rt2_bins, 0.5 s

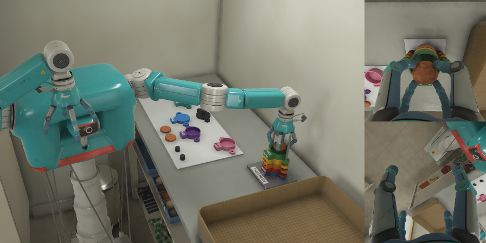R 346 -78 1313, 0 0 -100, 0 100 0, 126, tips 0 -73 123, 72 0 123, 0 72 123, -72 0 123. L 405 708 1015, -1 -1 -100, 80 60 -1, 47, tips 0 30 123, 31 0 123, 0 -31 123, -31 0 122. Base. Camera 1330 -237 1925, -74 40 -54, 47 88 0

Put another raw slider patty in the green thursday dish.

0 128 128 128 128 128 128 0 128 128 128 128 128 128 128 128 128 128 128 128 128 128 120 128 128 128 189 128 128 128 128 128 128 128 128 128 128 128 128 128 128 128
